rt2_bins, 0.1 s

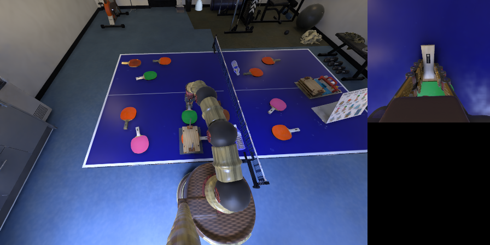R 798 96 23, 3 0 -100, -3 -100 0, 29. Base. Head -3 60. Camera 49 190 1038, 49 -3 -87, -5 -100 0

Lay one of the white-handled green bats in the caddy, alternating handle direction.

0 128 128 131 128 128 128 254 128 128 128 128 128
